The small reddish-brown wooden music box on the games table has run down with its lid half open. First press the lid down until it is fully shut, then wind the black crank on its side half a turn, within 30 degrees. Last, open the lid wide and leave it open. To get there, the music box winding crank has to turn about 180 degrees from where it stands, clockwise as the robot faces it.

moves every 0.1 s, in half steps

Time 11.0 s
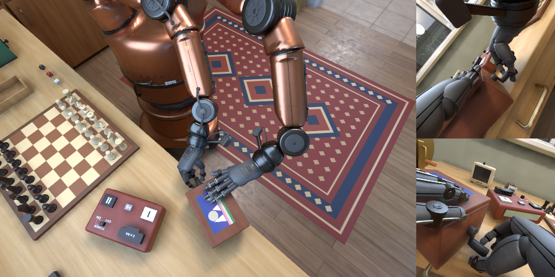C563 R484659295525585453421489439012t513522605i513556605m505536563r492534556e468587395 L507654291472594483583533545026t547413563i523379580m503369584r485378581e531581372

R504514500t500504500i500495500 L505532508r501513512
Rt500504500i501495500 L502532507t501500500i500508509m502517515r501513512
R506504500t500504500i501495500 L500534506t499500500m502517515
R512504502t500505500i501495500 L496534505m502517515
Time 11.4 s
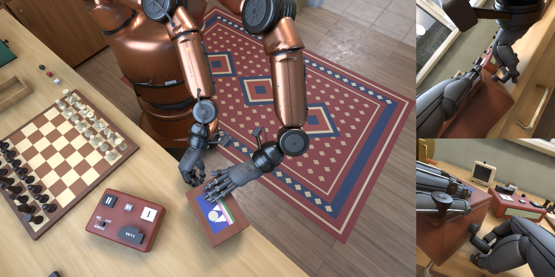C563 R484660295525584453421489439005t513526605i514551606m505536563r492534556e468588395 L506654291471594482583534545025t548413563i523380582m504371585r485379583e531581372

R517504506t500505500i500496500 L492534503t498499500
R521504508i500499500 L489536502i499507507
R522502508t500505498i501491497m500500499r500500499 L487536501m502516514
R526500510t501511495i503481493m500500497r500500498 L487536501t499499500r500510509
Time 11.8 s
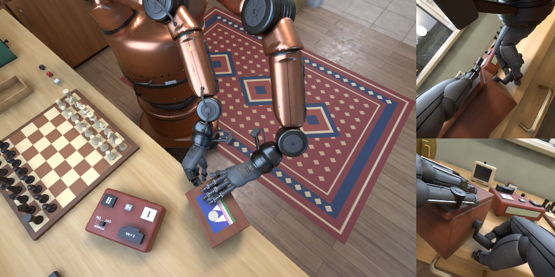C563 R487660297524585452421489440001t513532604i512556607m505537562r492534555e468589396 L505653290471594481582535545023t546413563i523381583m504372587r485380584e531581371

R527498508t502516492i505473489r500500497 L489536502i499506506
R523492507t502515493i505474489m500500497 Lm501515513
R519486505m500500497r500500498 L493536506t498499500i499505505r500509508
R514480503r500500498 L499536508t501500500m500514513r500508508
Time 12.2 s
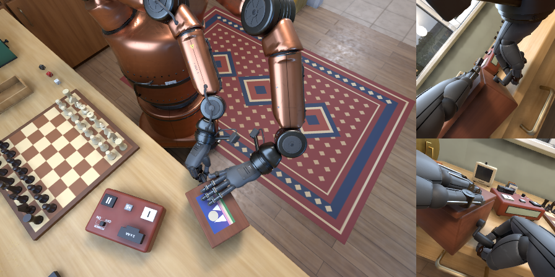C563 R489659298525585453421489440000t514540600i514547604m505537558r492534552e468589396 L505653290470594481582535545023t545412563i523381583m505372587r485380584e530581371

R510474502m500500497r500500498 L504536512i498505505
R505468498r500500498 L508536514m500514513r500507507
R500466496m500500497r500500498 L511534515t501501500i499505505m500514513
R493468491t501511495i503483492r500500498 L515532516m501514513r501508508
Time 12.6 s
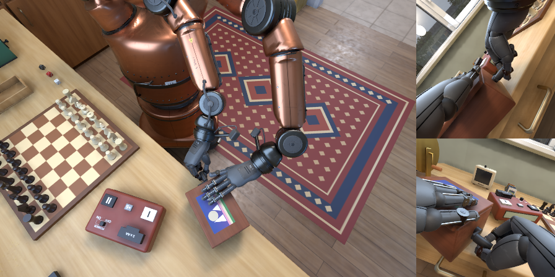C563 R489654298525585453421490439000t514537601i514544603m505537555r492534550e469585397 L505654291471594482583534545025t546413562i522379581m503370585r484378582e531581371

R486466491m500500498r500501498 L519532518i500506506m501514513r501508508
R485470490t501513494m500501498 L523532519
R485476490t501515493r500501499 L525532520
R481478489t501515493i503483492r500501499 L523532517t500499500i500508508m501516515r501509509
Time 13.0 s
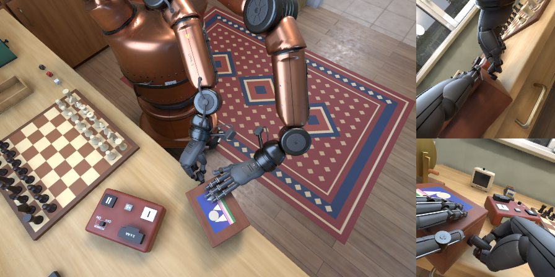C563 R486651296525585453421490439000t514534602i515544604m505538553r492535548e468581397 L508654292472594483583533545027t547413562i522378579m504369583r485377580e532580372

R481478489 L520532516i501508509
R485480490 L518532515m501517516
R488480493 Lm501518516r501510510
L514532514i501510510m501519517r501511511
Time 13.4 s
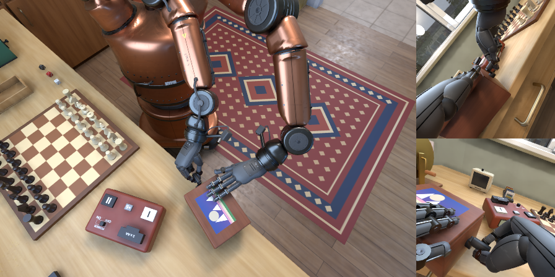C563 R483650295525585453421490439000t513532603i514544604m505538553r492536547e468579396 L509654292471594483583533544027t547413562i522377579m504368582r485377580e532580373

Li500510511m500520518
Ri503485492r500501499 Li500511511m500521518r501512511
Lm500521518r501512511
R491492490498496499500t501509497i502492497 Li500510510m500522518r501512511
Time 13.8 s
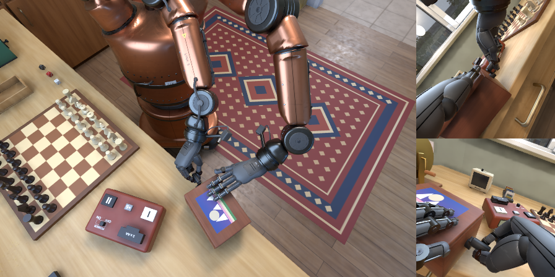C563 R483650295525585453421490439000t513532603i514544604m505538553r492536547e468579396 L509654293471594483583534544025t547413562i523379581m504370584r486378581e532580373

R477490481498488499500t500501500i500499500r500499501 L508532512i500510510m500521518r500512511
R477484483498486499500t500498500i499502500r500499501 L507532511m500521517r500512511
R485488490t501500499i499503500 Li500510509m500522517e478498485
R499494497 L505534508
